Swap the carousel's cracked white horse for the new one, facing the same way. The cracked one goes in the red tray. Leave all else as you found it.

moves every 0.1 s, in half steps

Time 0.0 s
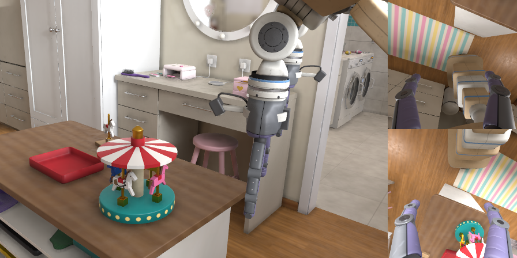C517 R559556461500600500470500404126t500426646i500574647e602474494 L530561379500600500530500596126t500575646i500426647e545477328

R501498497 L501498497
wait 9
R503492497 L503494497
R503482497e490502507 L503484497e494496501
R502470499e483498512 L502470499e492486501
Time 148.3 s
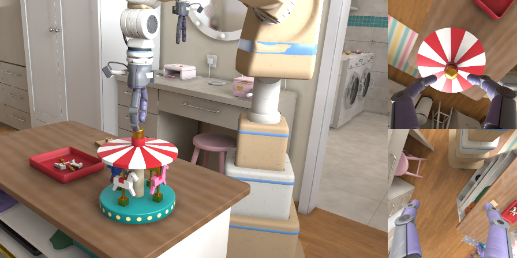C517 R490519632500600500486500401126t500426646i500574647e524443673 L472559456499600500505500600061t500538637i500460639e521473442

L515440539i500498502
L523444564
L529454579499498498500
L531462587e483470516
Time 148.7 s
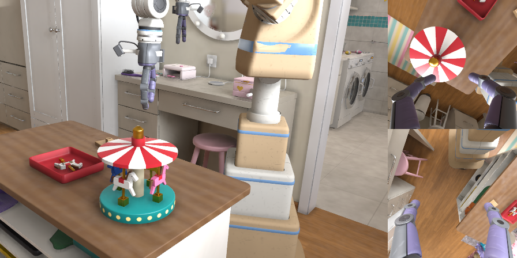C517 R490519632500600500486500401126t500426646i500574647e524443673 L477548470499600500504500600063t500540640i500460640e521469443

L531476582e479464522
L527490573e477470523
L519508550e479488518
L513518529
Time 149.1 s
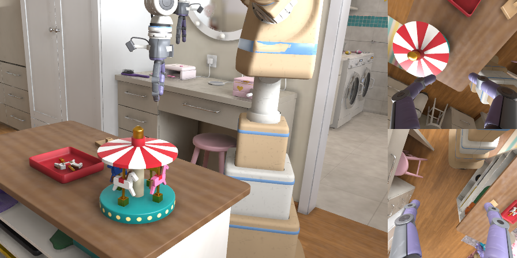C517 R490519632500600500486500401126t500426646i500574647e524443673 L481548483500600499504501600063t500540640i500460640e517463447

L506514515502498499500
hold
hold
hold
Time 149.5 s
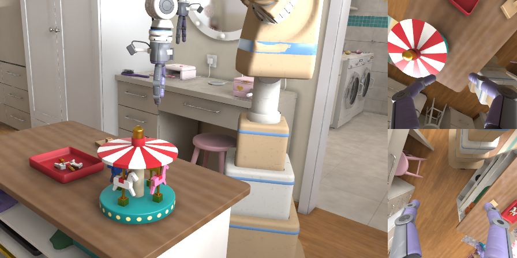C517 R490519632500600500486500401126t500426646i500574647e524443673 L481549484500600500503500600063t500540640i500460640e516464447

hold
hold
hold
hold
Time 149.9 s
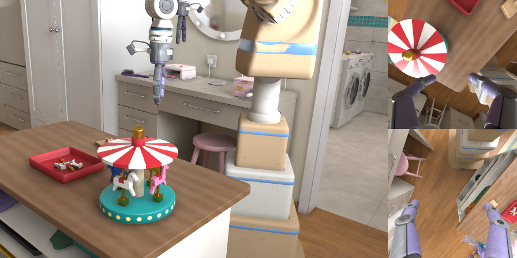C517 R490519632500600500486500401126t500426646i500574647e524443673 L481549484500600500503500600063t500540640i500460640e516464447

hold
hold
hold
hold
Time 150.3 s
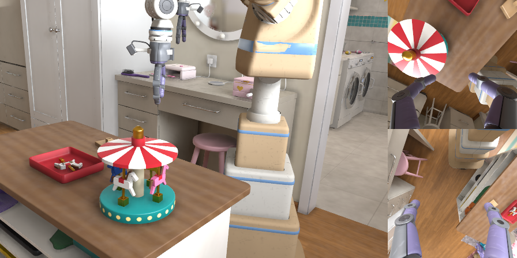C517 R490519632500600500486500401126t500426646i500574647e524443673 L481549484500600500503500600063t500540640i500460640e516464447

done
